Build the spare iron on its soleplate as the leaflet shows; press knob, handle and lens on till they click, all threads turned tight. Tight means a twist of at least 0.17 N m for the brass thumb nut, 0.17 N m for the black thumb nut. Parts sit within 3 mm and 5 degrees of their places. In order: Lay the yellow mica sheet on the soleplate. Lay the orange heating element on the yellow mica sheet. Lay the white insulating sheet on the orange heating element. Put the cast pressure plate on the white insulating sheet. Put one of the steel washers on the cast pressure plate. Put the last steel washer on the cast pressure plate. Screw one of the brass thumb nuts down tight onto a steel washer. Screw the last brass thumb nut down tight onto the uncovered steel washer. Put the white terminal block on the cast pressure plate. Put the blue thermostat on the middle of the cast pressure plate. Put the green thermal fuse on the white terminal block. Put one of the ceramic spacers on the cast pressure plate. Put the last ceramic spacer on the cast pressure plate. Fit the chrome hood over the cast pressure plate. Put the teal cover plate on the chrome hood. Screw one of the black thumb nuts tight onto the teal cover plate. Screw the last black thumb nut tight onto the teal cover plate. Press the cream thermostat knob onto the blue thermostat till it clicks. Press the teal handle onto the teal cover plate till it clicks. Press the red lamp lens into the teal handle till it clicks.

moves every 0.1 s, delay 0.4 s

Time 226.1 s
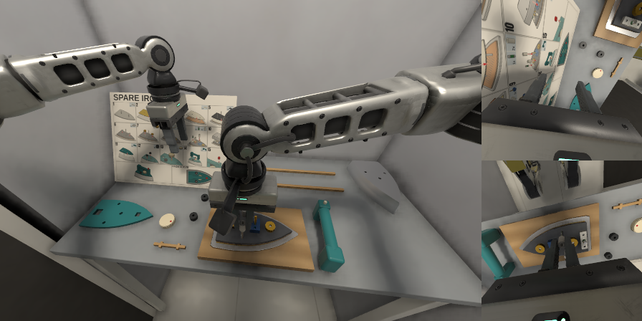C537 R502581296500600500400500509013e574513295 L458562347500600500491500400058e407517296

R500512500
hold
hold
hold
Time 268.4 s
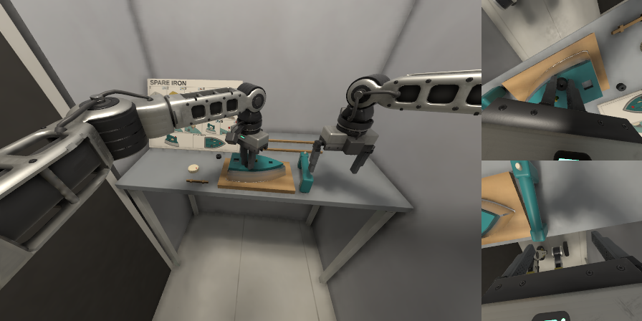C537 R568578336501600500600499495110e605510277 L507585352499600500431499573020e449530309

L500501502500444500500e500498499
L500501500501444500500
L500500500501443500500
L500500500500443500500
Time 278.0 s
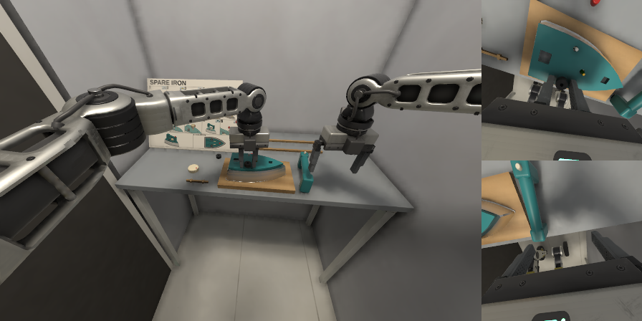C537 R568578336501600500600499495110e605510277 L507585352500600500599500514030e449528309

L500500500501444500500e500496500
L500500500501444500500
L500499500500447500500
L499500500500466500500
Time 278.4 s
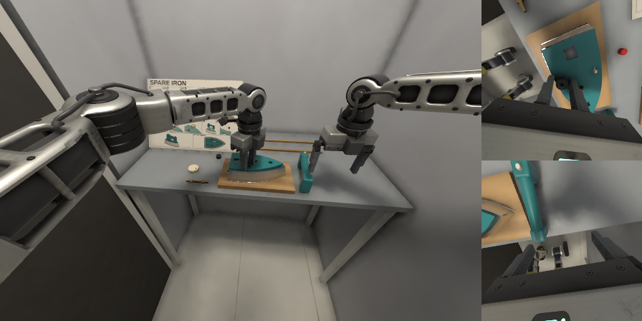C537 R568578336501600500600499494110e605510277 L507586352500600500556500583030e449527309

hold
L500500500500498500500
hold
L500500500500504500486
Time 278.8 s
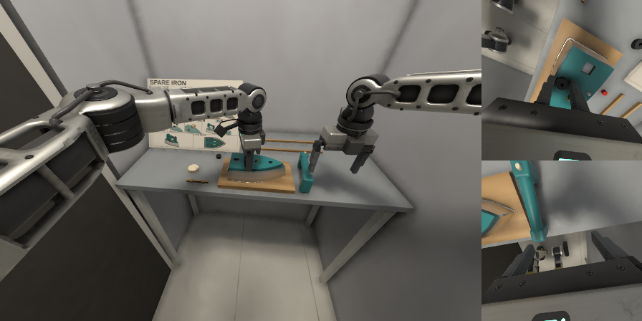C537 R568578336501600500600499495110e605510277 L507585352500600500478500598030e449526309

L500500500500522500500
L500500500500542500500e500499500
L500500500500551500500
L500500499500553500500
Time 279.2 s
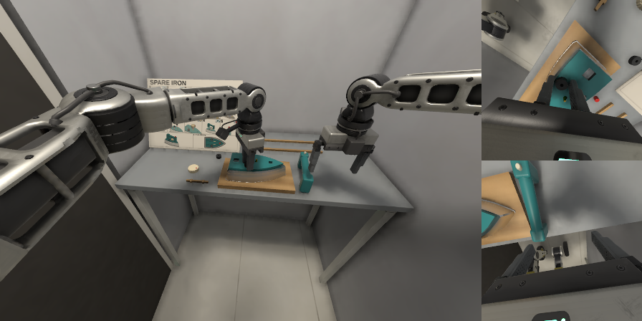C537 R568578336501600500600499494110e605510277 L507585352500600500467500594030e449526309

L500500499499553500500
L500500499499553500500e501499500
L500500499500553500500
L500500499500553500500
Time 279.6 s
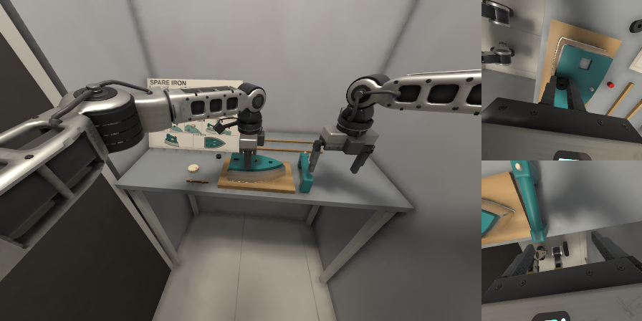C537 R568578336501600500600499494110e605510277 L507585352500600501517499598021e449526309

L500500499499553500500
L500500499499553501500
L500500499500553501500e501500500
L500500499500553500500
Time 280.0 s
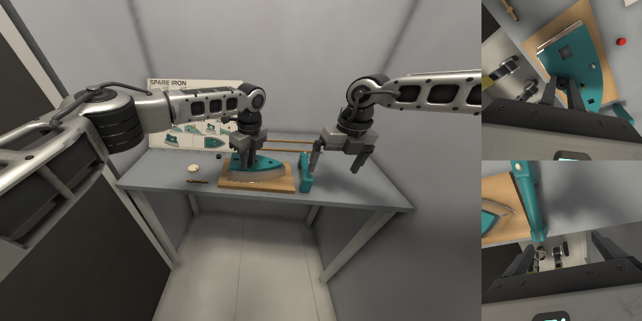C537 R568578336501600500600499494110e605510276 L507585352500600501582500557021e449527309

L500500499499553500500
L500500499499553501500e503499500
L500500499500553500500
L500500499500553500500
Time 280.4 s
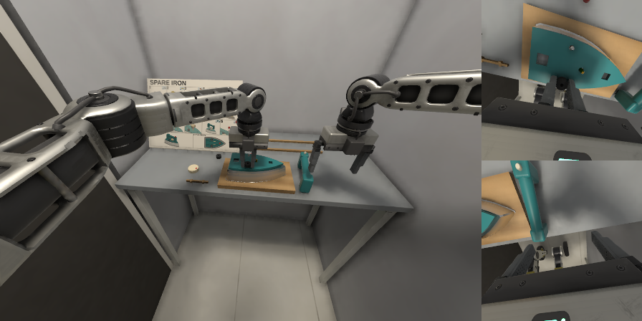C537 R568578336501600500600499495110e605510276 L507586352500600501599500483021e449528309

L500500499500553500500
L500500499499553501500
L500500500500553501500e502499500
L500500500500553500500
